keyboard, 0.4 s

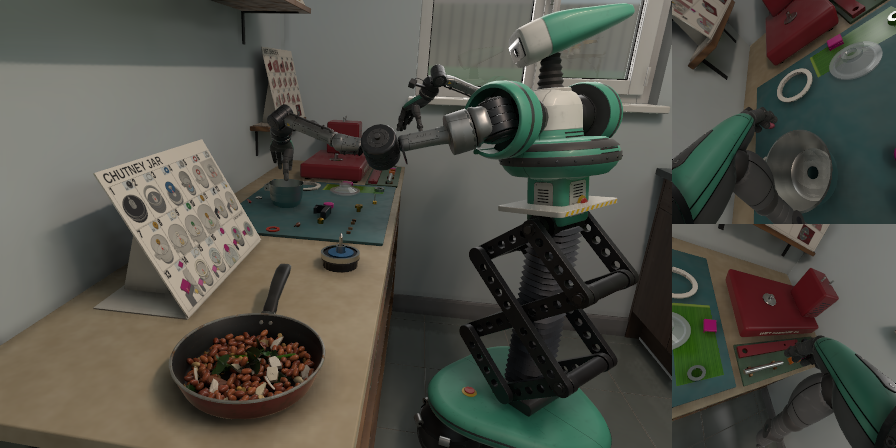R 282 208 1751, 0 100 0, -56 0 83, 96, tips 15 -12 123, 21 106 124, 4 106 125, -13 107 122, -28 104 102. L -150 332 1486, 0 100 0, 6 0 -100, 96, tips 15 29 113, 21 -122 114, 4 -123 114, -12 -123 111, -29 -120 90. Base. Camera 1244, 1 32 95, 100 -3 0

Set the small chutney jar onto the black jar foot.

L> f23 w1 k1 e2
